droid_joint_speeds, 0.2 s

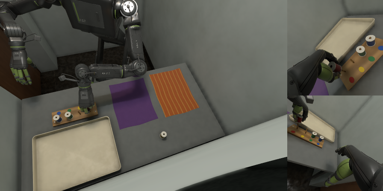R joints 42 66 -40 128 -128 67 -143, 456 -233 954, 14 5 -99, 94 31 15, 96, tips 15 -12 123, 21 106 124, 4 106 125, -13 107 122, -28 104 102. L joints 56 23 -61 99 24 -97 71, 542 97 878, -1 1 -100, -96 -27 1, 25, tips 14 -27 125, 24 -66 125, 6 -68 125, -10 -43 56, -22 -42 51. Torso joints 401. Base. Camera 815 408 1703, -46 -1 -89, -20 98 9

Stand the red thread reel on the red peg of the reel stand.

[0.00, 0.00, 0.00, 0.00, 0.00, 0.00, 0.00, 0.00, 0.000, 0.000, 0.000, 0.000, 0.000, 0.000, 0.000, 0.000, 0.000, 0.000, 0.000, 0.000, 0.000, 0.000, 0.000, -0.05, 0.00, -0.02, 0.00, -0.05, 0.04, 0.02, 0.89, 0.000, 0.000, 0.000, 0.000, 0.000, 0.000, 0.000, 0.000, 0.000, 0.000, 0.000, 0.000, 0.000, 0.000, 0.000, 0.000, 0.000, 0.000, 0.00]
